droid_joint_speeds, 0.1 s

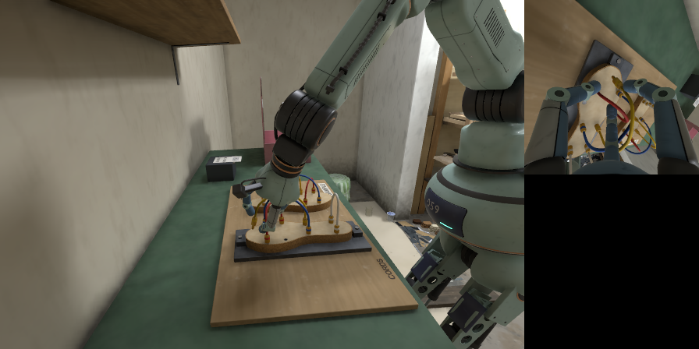R joints -21 39 91 -45 43 143, 576 111 103, 30 -36 -88, -4 -93 36, 39, tips 0 -27 146, 24 14 146, -23 14 146. Torso joints 290. Base. Camera 593 605 393, -4 -93 -36, -100 6 -5

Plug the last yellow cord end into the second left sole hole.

[-0.02, -0.04, 0.05, -0.01, 0.01, 0.03, 0.74, 0.000, 0.000, 0.000, 0.000, 0.000, 0.000, 0.000, 0.000, 0.000, 0.000, 0.000, 0.000, 0.00]
